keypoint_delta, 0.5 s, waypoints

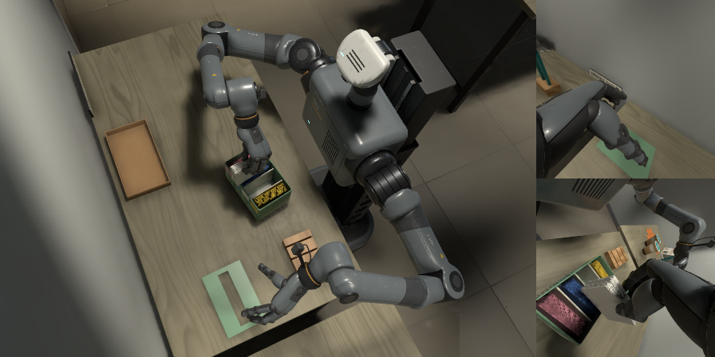R 16 1137 548, -28 94 -18, 66 6 -75, 17, tips 16 29 124, 25 62 125, 6 62 125, -13 56 121. L 36 1117 188, -70 67 26, 27 -9 96, 96, tips 17 13 122, 29 -106 123, 6 -107 125, -18 -107 121. Base. Camera 2158, 5 91 40, 100 -6 0

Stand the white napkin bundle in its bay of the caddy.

R539507486509501485490499508t500505499i500496499m500498499r500500500 L500500500 B500500500
